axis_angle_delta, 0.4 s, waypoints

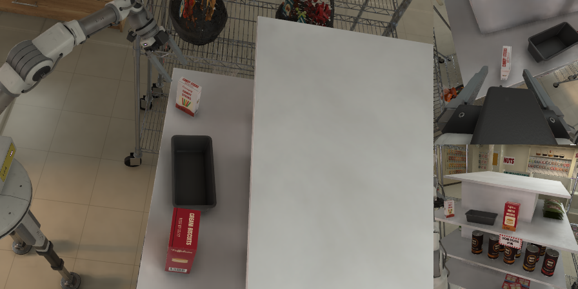R 587 371 1302, 64 -30 -71, -43 -90 0, 80. Camera 637 -594 2410, 8 54 -84, 99 8 14

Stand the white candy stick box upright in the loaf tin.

position: 0.6 -0.4 -0.7; rotation: 0.71 0.65 0.28 0.8; gripper: 7.1
